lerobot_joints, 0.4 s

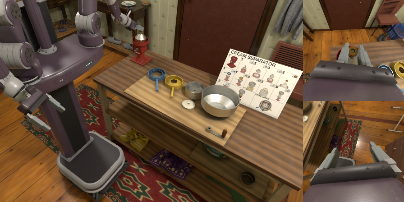R joints 58 -12 55 139 104 43 -4, 267 -252 310, 64 24 -73, 35 -94 0, 94. L joints 110 20 68 67 125 38 23, -4 694 273, 26 79 -55, 94 -33 -3, 29. Torso joints 825. Base. Camera 900 -514 933, -41 61 -68, 83 56 1
{"right_j1.pos": 58.1, "right_j2.pos": -11.9, "right_j3.pos": 55.0, "right_j4.pos": 139.3, "right_j5.pos": 104.2, "right_j6.pos": 43.4, "right_j7.pos": -4.2, "right_grip.pos": 100, "left_j1.pos": 109.6, "left_j2.pos": 19.6, "left_j3.pos": 67.9, "left_j4.pos": 67.3, "left_j5.pos": 124.8, "left_j6.pos": 38.3, "left_j7.pos": 23.3, "left_grip.pos": 31, "t1.pos": 825.3, "forward.pos": 0.0, "left.pos": 0.0, "turn_left.pos": 0.0}

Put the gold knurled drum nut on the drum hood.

{"right_j1.pos": 58.0, "right_j2.pos": -11.8, "right_j3.pos": 55.0, "right_j4.pos": 139.2, "right_j5.pos": 104.3, "right_j6.pos": 43.4, "right_j7.pos": -4.1, "right_grip.pos": 100, "left_j1.pos": 109.4, "left_j2.pos": 18.9, "left_j3.pos": 68.4, "left_j4.pos": 68.1, "left_j5.pos": 125.1, "left_j6.pos": 38.5, "left_j7.pos": 23.2, "left_grip.pos": 0, "t1.pos": 825.2, "forward.pos": 0.0, "left.pos": 0.0, "turn_left.pos": 0.0}
